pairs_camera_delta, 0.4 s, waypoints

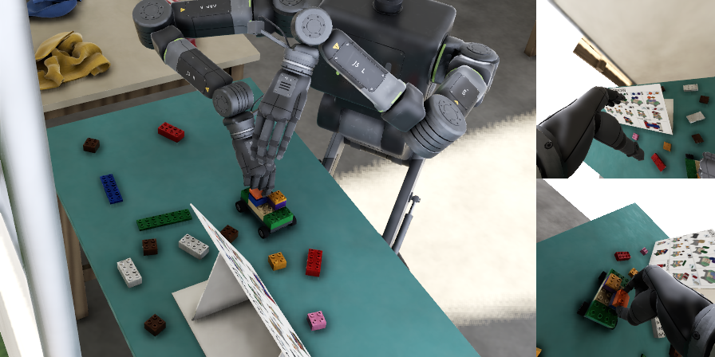R -20 20 1785, -6 72 70, 55 60 -58, 14, tips 14 26 124, 15 67 125, 6 45 62, -11 43 56, -22 41 51. L 5 -78 1450, -8 72 69, 43 -60 67, 96, tips 15 12 123, 21 -106 124, 4 -106 125, -13 -107 122, -28 -104 102. Base. Camera 1341, 8 -72 -69

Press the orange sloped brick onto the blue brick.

R: position x=+0 y=-3 z=-3 rotation rx=+0.2 ry=+0.0 rz=+0.0 grip=-14 thumb thumb_x=+3 thumb_y=+21 thumb_z=-6 index index_x=+3 index_y=-20 index_z=-6 middle middle_x=+0 middle_y=+0 middle_z=+0 ring ring_x=+0 ring_y=+0 ring_z=+0 little little_x=+0 little_y=+0 little_z=+0 | L: position x=-1 y=+1 z=-1 rotation rx=+0.0 ry=-0.1 rz=+0.2 | base forward=+0 left=+0 turn_left=+0.0
